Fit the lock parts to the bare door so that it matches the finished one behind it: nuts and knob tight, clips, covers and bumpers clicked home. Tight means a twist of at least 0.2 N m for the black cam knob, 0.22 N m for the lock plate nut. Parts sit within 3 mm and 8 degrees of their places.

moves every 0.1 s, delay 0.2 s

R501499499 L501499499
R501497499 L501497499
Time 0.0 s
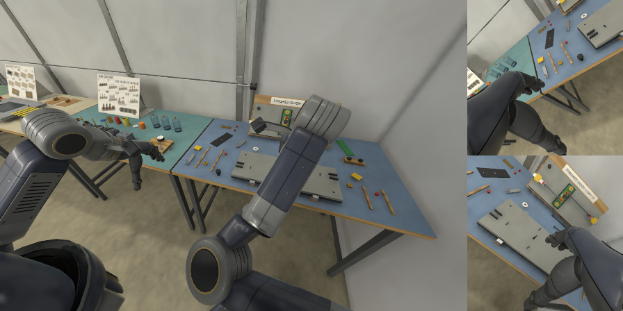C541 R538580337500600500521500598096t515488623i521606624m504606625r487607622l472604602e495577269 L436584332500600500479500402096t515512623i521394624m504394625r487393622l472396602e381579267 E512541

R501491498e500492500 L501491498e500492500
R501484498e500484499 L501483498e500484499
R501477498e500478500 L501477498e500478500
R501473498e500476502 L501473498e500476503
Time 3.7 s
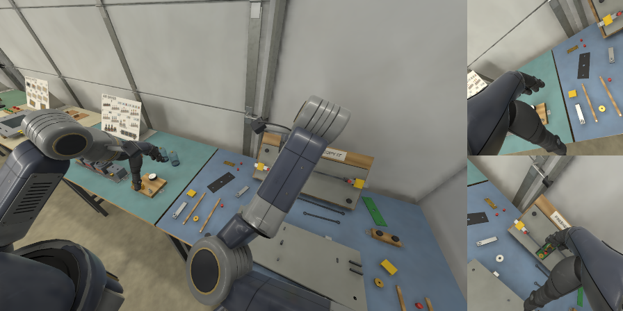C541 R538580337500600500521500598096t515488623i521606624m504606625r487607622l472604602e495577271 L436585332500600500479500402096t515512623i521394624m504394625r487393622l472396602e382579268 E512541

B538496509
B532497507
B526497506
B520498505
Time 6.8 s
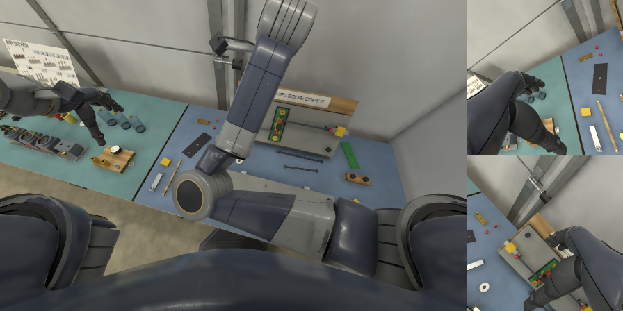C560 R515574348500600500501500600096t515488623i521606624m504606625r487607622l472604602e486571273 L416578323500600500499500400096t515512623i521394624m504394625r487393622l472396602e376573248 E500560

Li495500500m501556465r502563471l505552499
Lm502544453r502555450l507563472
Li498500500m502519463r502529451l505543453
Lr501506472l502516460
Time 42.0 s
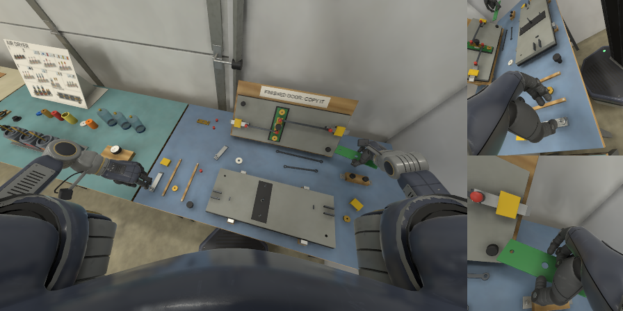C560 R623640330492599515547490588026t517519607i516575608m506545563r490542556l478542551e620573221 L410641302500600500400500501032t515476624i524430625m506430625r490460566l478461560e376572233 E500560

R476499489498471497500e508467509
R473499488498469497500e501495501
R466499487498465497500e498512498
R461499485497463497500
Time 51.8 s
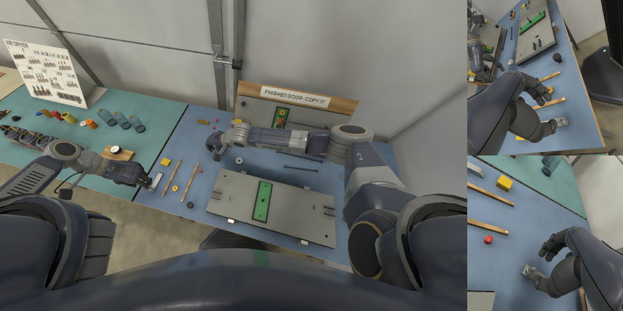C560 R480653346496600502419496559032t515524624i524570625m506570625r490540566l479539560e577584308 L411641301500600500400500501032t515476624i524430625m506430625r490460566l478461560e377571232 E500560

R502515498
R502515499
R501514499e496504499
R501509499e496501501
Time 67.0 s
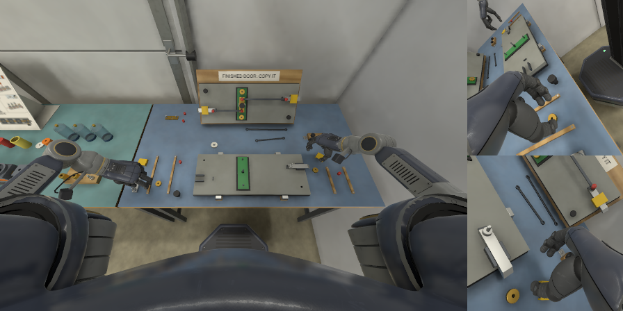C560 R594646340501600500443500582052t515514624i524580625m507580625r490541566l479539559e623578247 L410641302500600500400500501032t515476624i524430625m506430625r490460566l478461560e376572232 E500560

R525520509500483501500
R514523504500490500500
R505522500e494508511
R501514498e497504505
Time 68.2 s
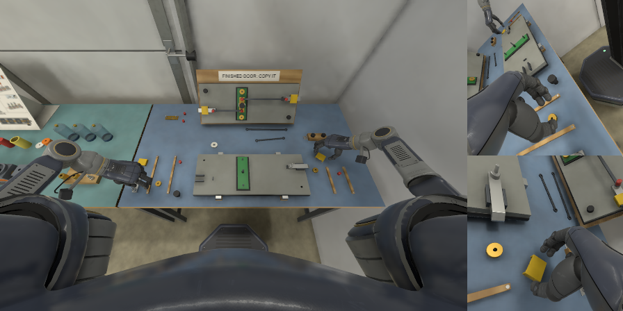C560 R607660345500600500422500563052t515514624i524580625m507580625r490541566l479539559e618585259 L410641301500600500400500501032t515476624i524430625m506430625r490460566l478461560e376571232 E500560

R500508500
R500505500
R500502499
hold
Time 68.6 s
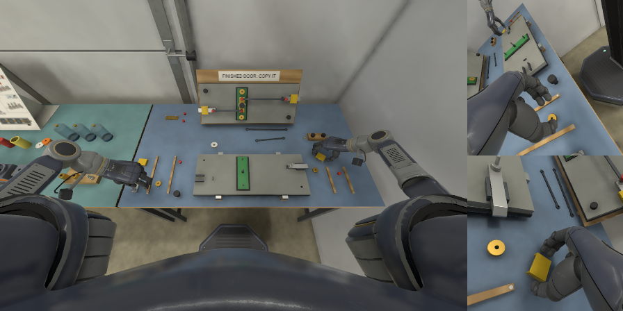C560 R607663345500600501422499563052t515514624i524580625m507580625r490541566l479539559e617587260 L410641301500600500400500501032t515476624i524430625m506430625r490460566l478461560e376571232 E500560

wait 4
R499500499
hold
hold
hold
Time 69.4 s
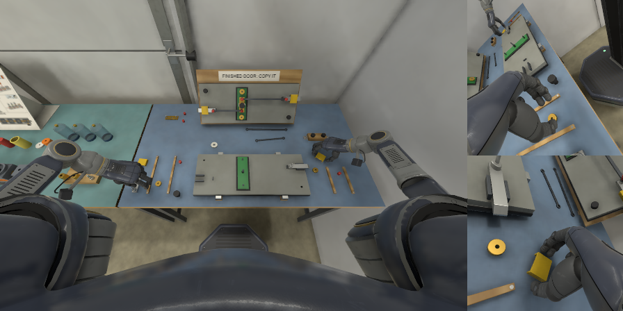C560 R607664345500600501422499563052t515514624i524580625m507580625r490541566l479539559e617587260 L410641301500600500400500501032t515476624i524430625m506430625r490460566l478461560e376571232 E500560

R500499499t500507500i500495500m500495500
hold
Ri500495500m500495500
Rt500504500i500495500m500495500
Rt500503500i500495500m500495500
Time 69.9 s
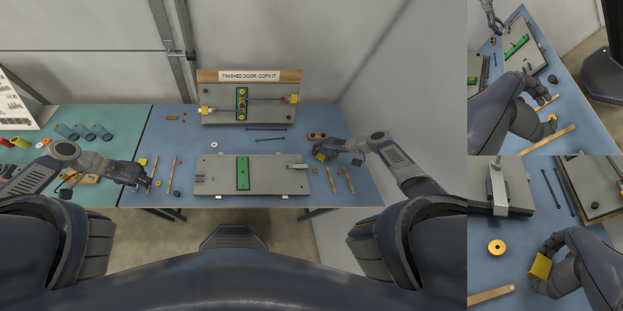C560 R607664345500600501422499563041t515520624i524575625m507576625r490541566l479539559e617587260 L410641301500600500400500501032t515476624i524430625m506430625r490460566l478461560e376571232 E500560

Rt500503500i500495500m500495500
Rt500501500i500499500m500499500
Rt501508499i499498500m499498499r500500499l500500499
Rt501514497i499496499m499495498r500500497l500500497
Rt501515497i499494499m500494498l501500497
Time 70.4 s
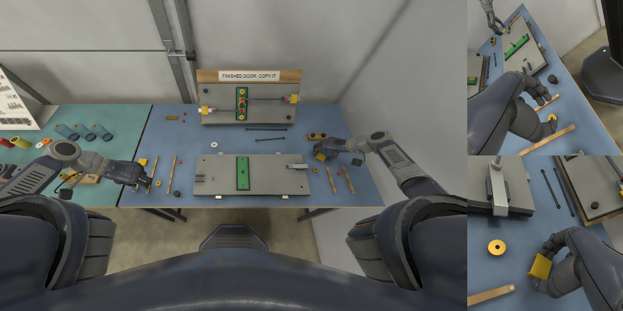C560 R607664345500600501422499563037t515520625i524572626m507572626r490541566l479539559e617587260 L410641301500600500400500501032t515476624i524430625m506430625r490460566l478461560e376571232 E500560

Rt501515497i500492498m500492498r500500497
Rr500500497l501501498
Rl500500498
Rr500500497l500500498
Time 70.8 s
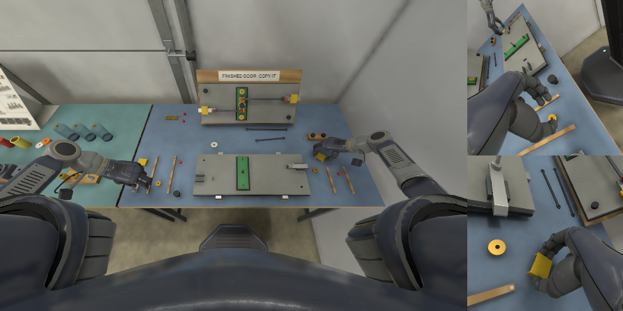C560 R607664345500600501422499563035t515522624i524572625m506572625r490540562l479540556e617587260 L410641301500600500400500501032t515476624i524430625m506430625r490460566l478461560e376571232 E500560

Rr500500497l500500498
R500498499
R500495499r500501497l500501498
R500491499
R500487499
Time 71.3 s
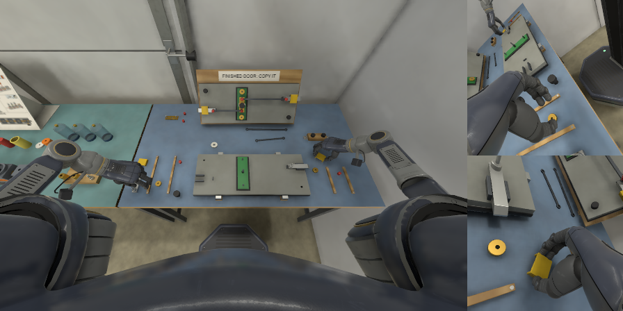C560 R607663345500600501422499563035t515522624i524572625m506572625r490540559l479540553e617587260 L410641301500600500400500501032t515476624i524430625m506430625r490460566l478461560e376571232 E500560

R500482499r499501499l500501499
R499477498500501500500
R495475496499504500500e508487490
R488474492500510500500r500501499e510485481
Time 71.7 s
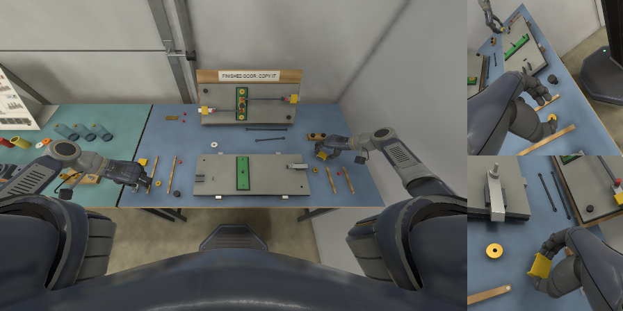C560 R607657345500600501423499563035t515522624i524572625m506572625r490542557l478541552e619584257 L410641301500600500400500501032t515476624i524430625m506430625r490460566l478461560e376571232 E500560

R479479488500517501500e509486472
R471486483500524501500
R467491481500527501500
R466496481500526502500e503490478
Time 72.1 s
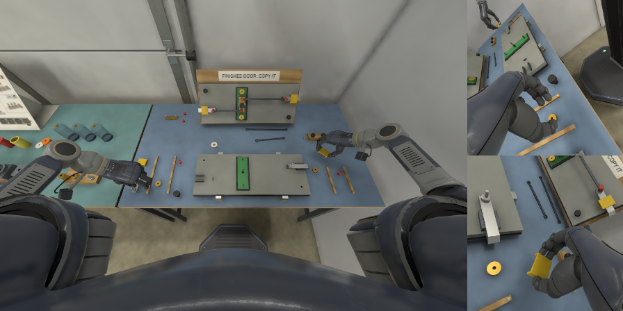C560 R600647341500600500437500577035t515522624i524572625m506572625r490542556l478542551e623577246 L410641301500600500400500501032t515476624i524430625m506430625r490460566l478461560e376571232 E500560

R467499482500524503500e497505481
R469500484500524502500
R471502485500523502500
R476504487500520501500e482535487
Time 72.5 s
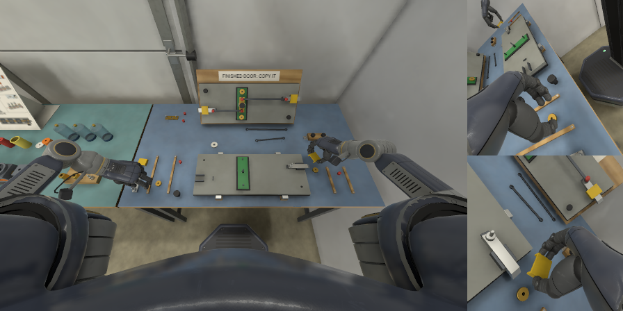C560 R586646334497600500470499595035t515522624i524572625m506572625r490543556l478542551e622578237 L410641302500600500400500501032t515476624i524430625m506430625r490460566l478461560e376571232 E500560

R483508490499516501500e482531491
R489508494500510500500e485523495
R496505497500504500500
hold
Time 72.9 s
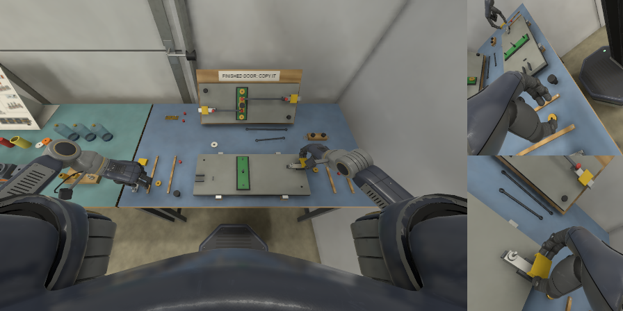C560 R576648329496600501498499600035t515522624i524572625m506572625r490543556l478542551e615592232 L410641302500600500400500501032t515476624i524430625m506430625r490460566l478461560e376571233 E500560

R501500499
hold
R500500499
R500503500499500499500
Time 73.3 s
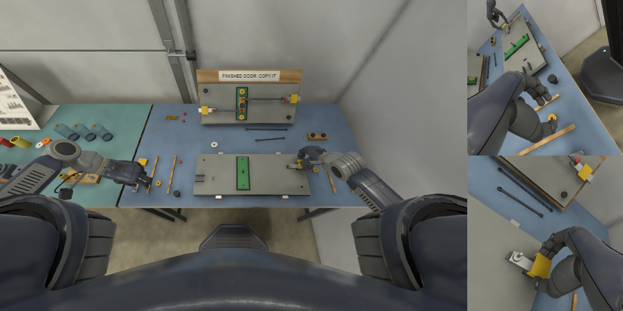C560 R575649329496600501499499600035t515522624i524572625m506572625r490543556l478542551e614592232 L410641302500600500400500501032t515476624i524430625m506430625r490460566l478461560e376571232 E500560

R500504500
R500503499
R501503499
R501504499
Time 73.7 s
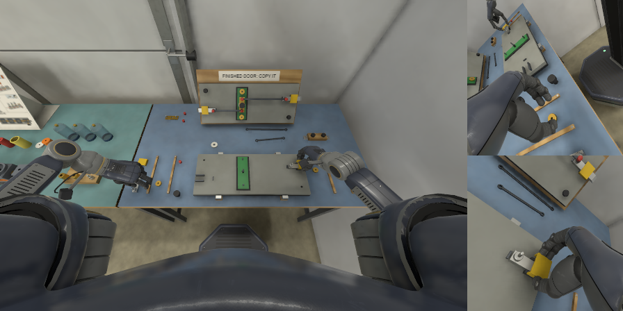C560 R575650329497600500499500600035t515522624i524572625m506572625r490543556l478542551e614593233 L410641302500600500400500501032t515476624i524430625m506430625r490460566l478461560e376571232 E500560

R500504499
hold
hold
hold
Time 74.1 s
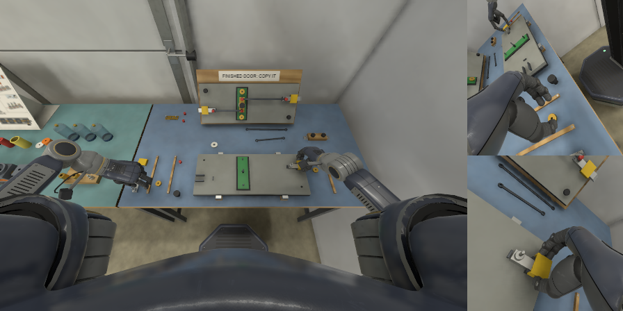C560 R575652329497600500499500600035t515522624i524572625m506572625r490543556l478542551e614593233 L410641302500600500400500501032t515476624i524430625m506430625r490460566l478461560e376571233 E500560

R500502500
hold
R500501498
hold
hold
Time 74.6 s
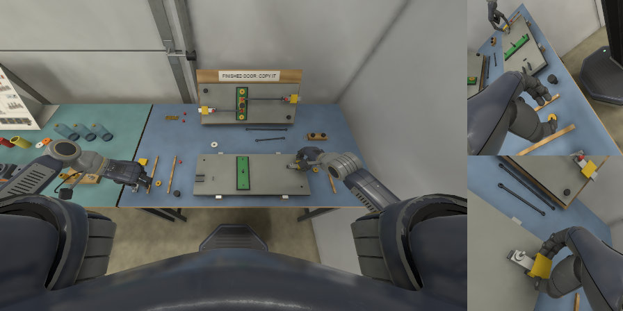C560 R575652329497600500499500600035t514522624i524572625m506572625r490543556l478542551e614593233 L410641302500600500400500501032t515476624i524430625m506430625r490460566l478461560e376571233 E500560

R501502497
hold
R502501498
hold
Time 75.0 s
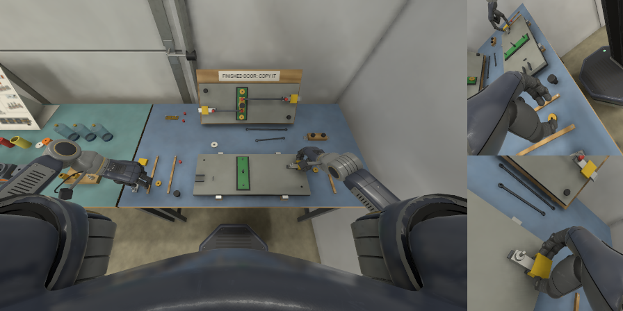C560 R575652329497600500499500600035t515522624i524572625m506572625r490543556l478542551e614593232 L410641302500600500400500501032t515476624i524430625m506430625r490460566l478461560e376571233 E500560

R501500500
hold
R499499500
R499499499
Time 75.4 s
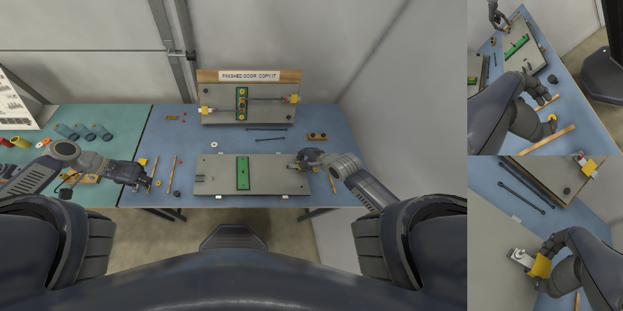C560 R576652329497600500499500600035t515522624i524572625m506572625r490543556l478542551e614593232 L410641302500600500400500501032t515476624i524430625m506430625r490460566l478461560e376571232 E500560

hold
hold
R500503499
R500506499
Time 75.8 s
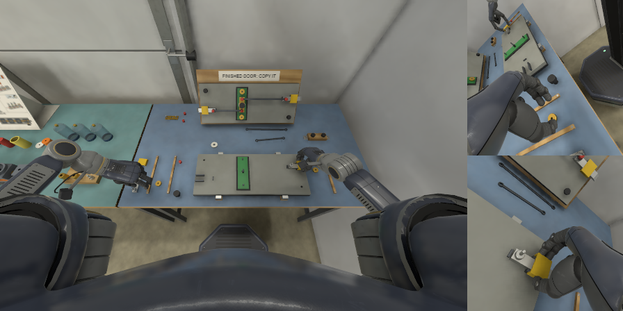C560 R575652329497600500499500600035t515522624i524572625m506572625r490543556l478542551e613593232 L410641302500600500400500501032t515476624i524430625m506430625r490460566l478461560e376571232 E500560

hold
hold
hold
Rt502523494i498488498m500489497
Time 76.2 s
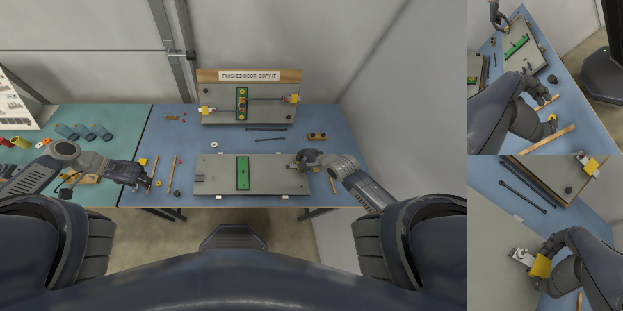C560 R575654329497600500499500600035t515522624i524572625m506572625r490543556l478542551e613594232 L410641302500600500400500501032t515476624i524430625m506430625r490460566l478461560e376571233 E500560

R500501499t503532489i497484496m500484494
Rt503533489i498483496
R501502499m499484494
R501504499t503533489
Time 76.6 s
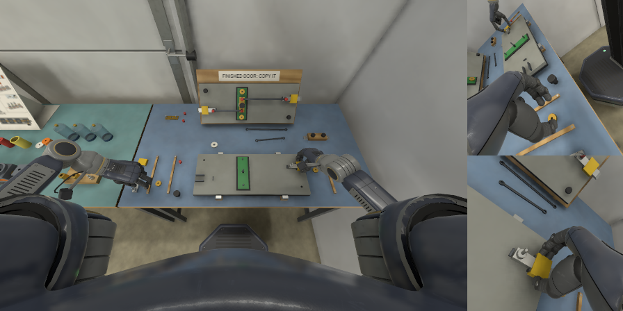C560 R575654329497600500499500600034t515522624i523571625m507571625r490543556l478542551e613594232 L410641302500600500400500501032t515476624i524430625m506430625r490460566l478461560e376571233 E500560

R501506499
R501509499
R501511499
R501512499
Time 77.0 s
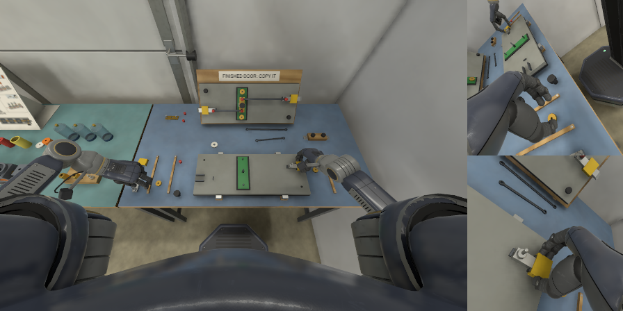C560 R575654329497600501499499600034t514522624i524571625m507571625r490543556l478542551e613595233 L410641302500600500400500501032t515476624i524430625m506430625r490460566l478461560e377572233 E500560

R501513499
hold
hold
R501507499
R501502499
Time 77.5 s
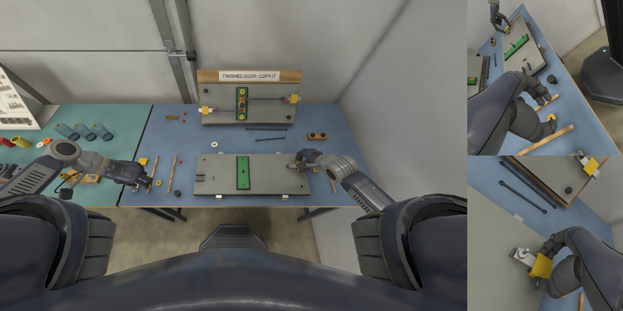C560 R576655330497600501499499600034t514522624i524570625m507571624r490543556l478542551e613595233 L411641302500600500400500501032t515476624i524430625m506430625r490460566l478461560e377572234 E500560

R501501499
R501499499
R501497499
R501497499500499500500
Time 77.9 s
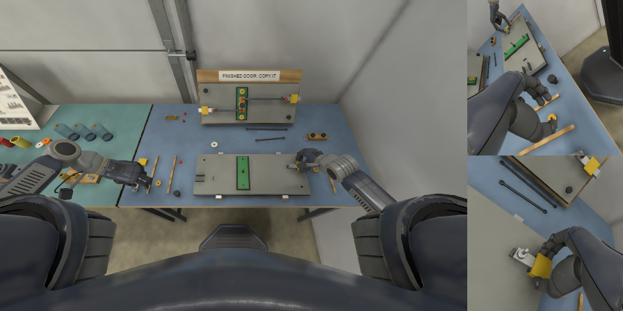C560 R575654329497600500499500600034t514522624i524571625m507571625r490543556l478542551e613594232 L410641302500600500400500501032t515476624i524430625m506430625r490460566l478461560e376571233 E500560

R501497499
hold
hold
R500499499t501517496i499491498m499491498
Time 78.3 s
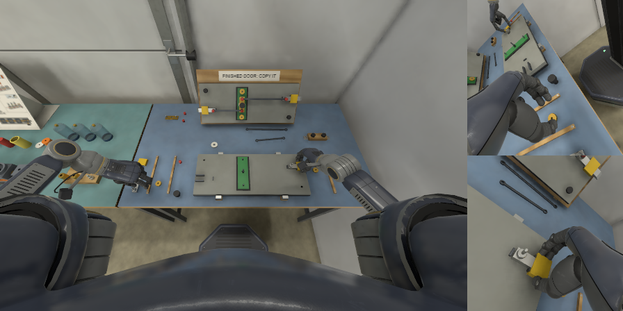C560 R575654328497600500499500600034t515522624i524571625m507571625r490543556l478542551e613594232 L410641302500600500400500501032t515476624i524430625m506430625r490460566l478461560e376571232 E500560

R500501499t500499500i500499500m500499500
Rt500498500i500502500m500501500
R501500499t500498500i500503500m500503500
R501498499t500497500i500504500m500504500
R501495499t500494500i500506500m500507500r500499502l500499502
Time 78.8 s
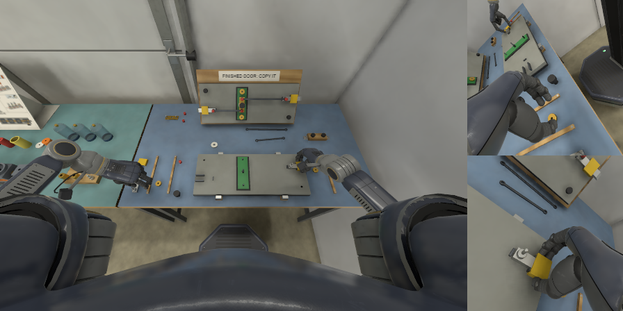C560 R575654329497600500498500600038t515519625i524573626m507572625r490543556l478542551e613594232 L410641302500600500400500501032t515476624i524430625m506430625r490460566l478461560e376571232 E500560

R500490499t500495500i500504500m500504500r500497503l500499504
R499486499t500497500r500498506l500499503
R499490499t501500500r500499504l501499505
Rt500501500r500500503
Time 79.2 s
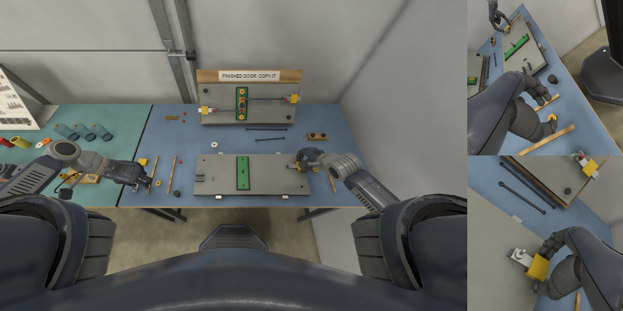C560 R575651329497600500498500600049t515514625i524578626m507578625r490540558l478540554e614593233 L410641302500600500400500501032t515476624i524430625m506430625r490460566l478461560e376571232 E500560

Rr500500502l501499504
R501500499r500500502
R501499500t500504500i500495500m500496500r500500504
R505494503t500505500m500495500l500500501
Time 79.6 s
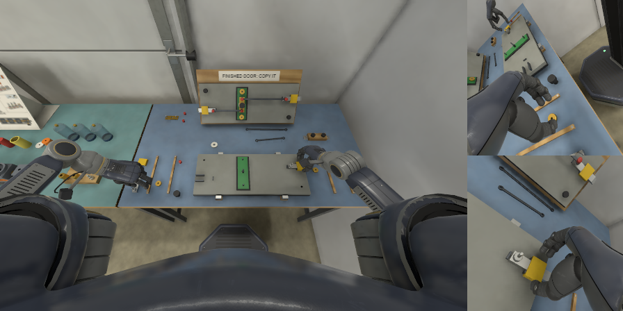C560 R575649329497600500498500600048t515515625i524578626m507578625r490540563l479539558e614592233 L410641302500600500400500501032t515476624i524430625m506430625r490460566l478461560e376571232 E500560

R509490508t500505500i500495500m500495500
R514492515t500505500i500497500m500496500
R519495521500501500500t500504499i499497499m500498499r500500499
R525497528t500502500i500499500m500499500r500501500e509487523
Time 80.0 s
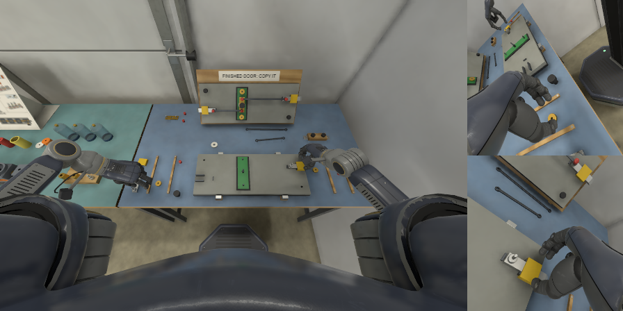C560 R578647332497600500498500600039t515520625i524573626m507573625r490540566l479539560e617590236 L410641302500600500400500501032t515476624i524430625m506430625r490460566l478461560e376571233 E500560

R531498534500500499500
R536499538
R538499541501501499500
R539499542r500499500
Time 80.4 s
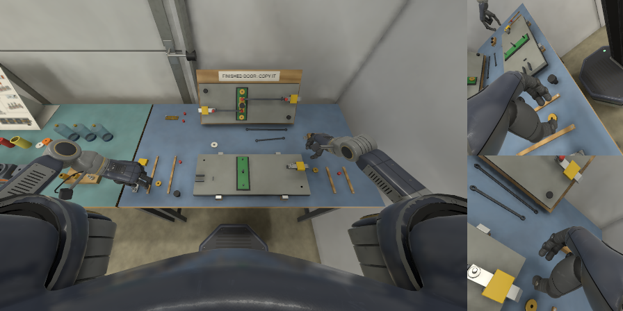C560 R590646345497600499499501600035t515522624i524572625m507572625r490541566l479539560e620584248 L410641302500600500400500501032t515476624i524430625m506430625r490460566l478461560e376572232 E500560

R538500542501501499500
R536501540501501498500e495493537
R533503536e492495535
R527507528
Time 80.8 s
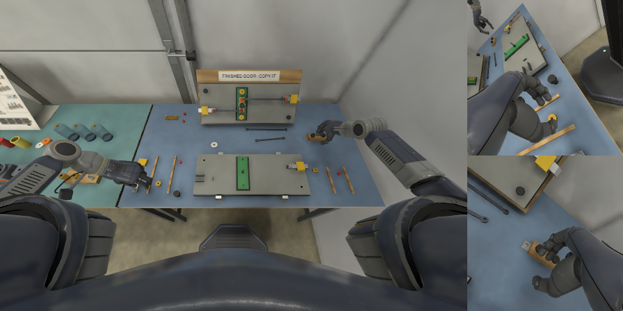C560 R607646364498600499500501600035t515522625i524572626m507572625r490540566l479539560e619580264 L410641301500600500400500501032t515476624i524430625m506430625r490460566l478461560e376572232 E500560

R520511520
R512516511
R505518504
R502512500500500499500
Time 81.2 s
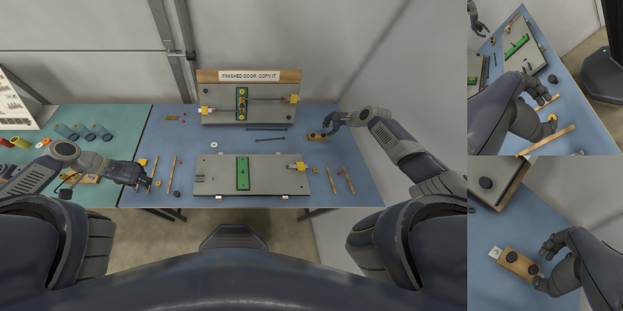C560 R617650376499600500500500600035t515522625i524572626m507572625r490540566l479539560e614582275 L410641301500600500400500501032t515476624i524430625m506430625r490460566l478461560e376571232 E500560

hold
hold
hold
R499502497
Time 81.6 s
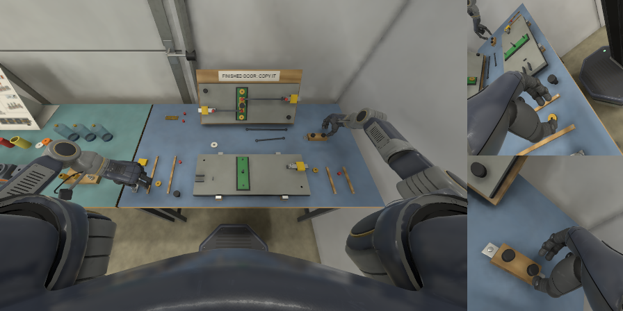C560 R618654377500600500500500600035t515522625i524572626m507572625r490540566l479539560e613583276 L410641301500600500400500501032t515476624i524430625m506430625r490460566l478461560e376571232 E500560

R498505497
R499510497
R500513498
R500510499
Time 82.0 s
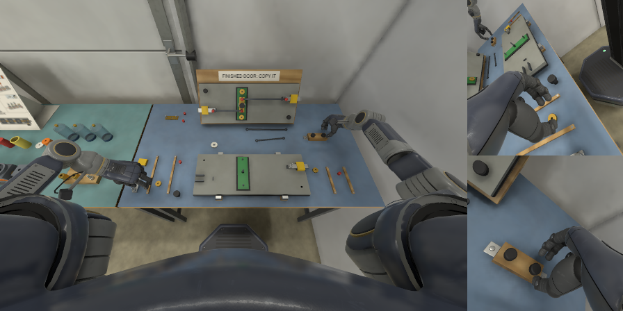C560 R618657376500600500500500600035t515522625i524572626m507572625r490540566l479539560e613585276 L410641301500600500400500501032t515476624i524430625m506430625r490460566l478461560e376571232 E500560

R500505499
hold
R499500499
hold
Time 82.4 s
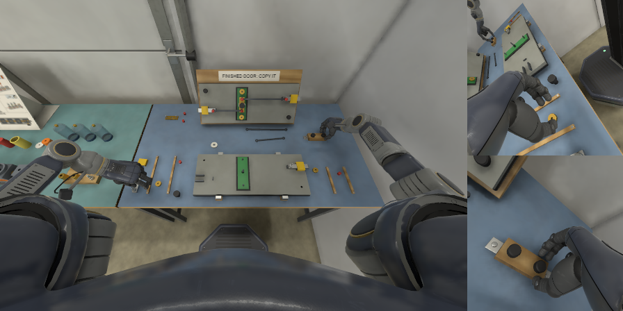C560 R618660376500600500500500600035t515522625i524572626m507572625r490540566l479539560e611586276 L410641301500600500400500501032t515476624i524430625m506430625r490460566l478461560e376571232 E500560

hold
Rt500505500i500495500m500496500
Rt500506500m500495500
Ri500494500m500495500
Rt500505500i500494500m500495500
Rt500505500i500494500m500495500
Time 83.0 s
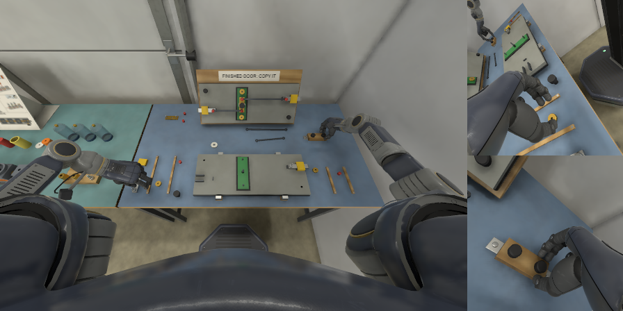C560 R618660376500600500500500600026t515526625i524567626m507568625r490540566l479539560e611586276 L410641301500600500400500501032t515476624i524430625m506430625r490460566l478461560e376571232 E500560

Rt500505500i500494500m500495500
Rt500505500i500494500m500495500
Rt500502499i499498499m500499499
Rt500506498i499497499m499498499r500500499l500500499
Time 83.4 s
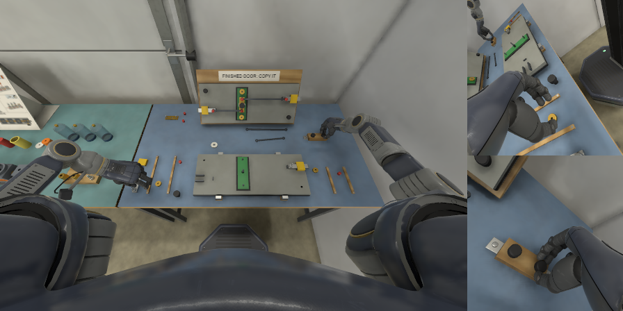C560 R618660376500600500500500600017t515530625i524562626m507563626r490540566l479539560e611586276 L410641301500600500400500501032t515476624i524430625m506430625r490460566l478461560e376571232 E500560

Rt501511497i499496498m499496498r500500497l500500497
Rt501512496i499495498l501500497
R500499499t501511497i499494498m500495498r500500497
Rr500500497l501501498
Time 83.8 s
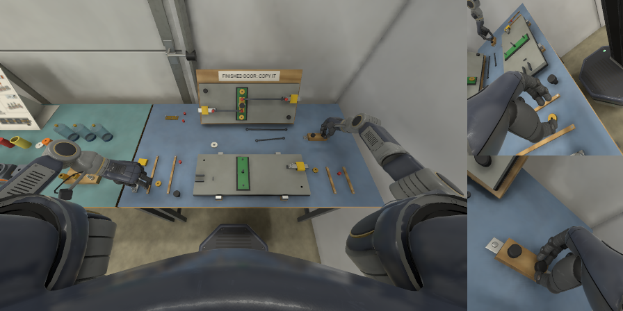C560 R618660376500600500500500600015t515532624i524561626m506562625r490540564l478539558e611586276 L410641301500600500400500501032t515476624i524430625m506430625r490460566l478461560e376571232 E500560

Rl501501498
Rr500500497l500500498
Rr500500497l500500498
R500496499
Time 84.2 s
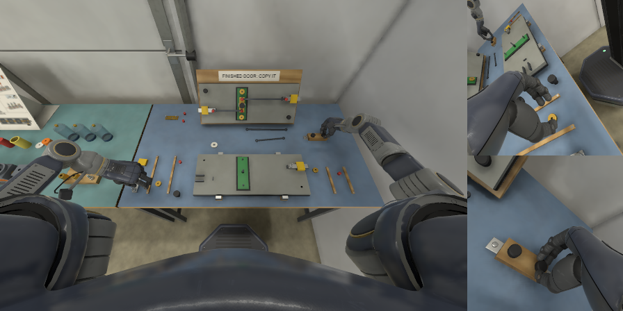C560 R618660376500600500500500600015t515532624i524561625m506562625r490540561l479540555e611586276 L410641301500600500400500501032t515476624i524430625m506430625r490460566l478461560e376571232 E500560

R500493499m500495498r500501497l500501498
R500489499e505492499
R500484499
R500478498r499501499l500501499
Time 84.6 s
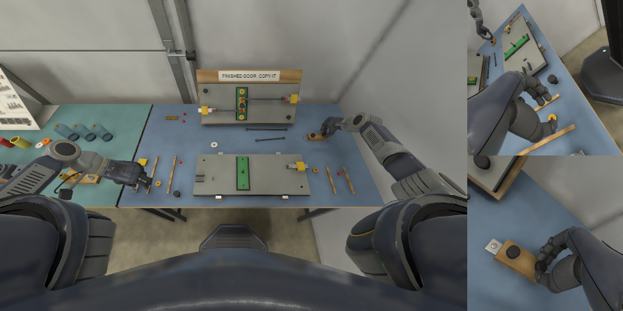C560 R618657376500600500500500600015t515532624i524561625m506562625r490540558l479541552e613584276 L410641301500600500400500501032t515476624i524430625m506430625r490460566l478461560e376571232 E500560

R498475496500498500500
R493475488501492500500
R487478478500485500500r500502499l500500499
R481484467500477500500e510498474
